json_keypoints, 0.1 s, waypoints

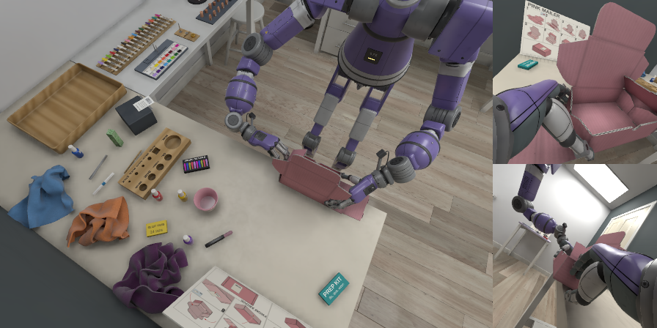R 456 -134 817, 6 67 -74, 7 74 67, 32, tips 15 23 124, 24 70 125, 6 70 126, -10 40 66. L 473 87 810, 2 -76 -65, -100 -1 -3, 96, tips 17 11 123, 21 -117 118, 4 -110 122, -12 -108 122. Base. Camera 958 24 1700, -41 -26 -88, -51 86 -2
{"right": {"points": [448.8, -214.3, 905.8, 454.2, -153.7, 799.2, 457.8, -115.2, 833.8], "thumb": [15.1, 23.2, 124.5], "index": [23.5, 70.0, 125.2], "middle": [6.5, 70.1, 125.8], "ring": [-10.1, 40.0, 66.4]}, "left": {"points": [470.5, 178.0, 887.7, 415.5, 85.9, 808.7, 531.4, 87.1, 811.7], "thumb": [16.9, 11.2, 122.8], "index": [20.5, -116.9, 117.7], "middle": [3.7, -110.2, 122.4], "ring": [-11.8, -108.1, 121.7]}, "base": [0.0, 0.0, 0.000]}

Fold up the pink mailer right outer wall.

{"right": {"points": [449.2, -212.6, 905.7, 454.7, -152.2, 798.7, 458.3, -112.3, 835.1], "thumb": [15.3, 23.2, 124.5], "index": [23.6, 69.8, 125.1], "middle": [6.3, 75.1, 126.8], "ring": [-10.1, 40.0, 66.5]}, "left": {"points": [470.7, 175.1, 885.2, 415.1, 83.6, 806.4, 529.8, 83.2, 809.3], "thumb": [11.9, -23.3, 123.5], "index": [18.2, -93.3, 124.3], "middle": [6.6, -94.7, 124.7], "ring": [-11.8, -101.1, 123.2]}, "base": [-0.2, 0.7, 0.001]}
